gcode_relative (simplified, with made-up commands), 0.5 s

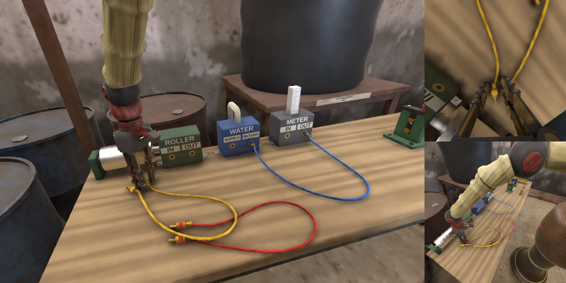R 691 342 864, 0 0 -100, -74 67 0, 31. Base. Camera 133 233 1260, 87 -17 -47, -22 -97 -7

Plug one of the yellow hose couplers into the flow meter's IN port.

G91 G1 X1.7 Y-1.3 Z-1.7 A0.2 B0.0 C0.0 S0.0
